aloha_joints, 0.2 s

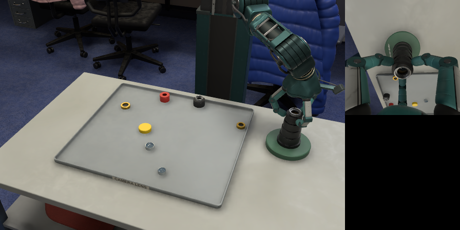R joints -34 47 44 38 -105 72, 465 338 107, 0 0 -100, 84 -54 0, 44, tips 0 -29 137, 26 15 137, -27 16 137. Torso joints 822. Base. Camera 1368 308 755, -75 -28 -60, -34 94 -1
[-0.594, 0.820, 0.768, 0.659, -1.839, 1.265, 0.30, 0.000, -0.029, 0.137, 0.026, 0.015, 0.137, -0.027, 0.016, 0.137, 0.822, 0.000, 0.000, 0.000]

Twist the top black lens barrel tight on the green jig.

[-0.585, 0.735, 0.944, 0.700, -1.767, 1.503, 0.29, 0.000, -0.029, 0.137, 0.025, 0.014, 0.137, -0.029, 0.017, 0.137, 0.822, 0.000, 0.000, 0.000]
